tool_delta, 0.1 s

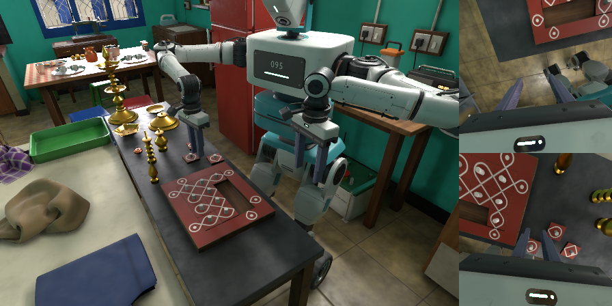R -146 563 883, 1 100 -1, -64 1 76, 30. L 201 488 642, 0 100 0, -45 0 89, 70. Base. Camera 634, -3 55 84, 100 5 0

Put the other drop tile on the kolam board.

R496548503499500500500 L500500500500500500500 B500500500
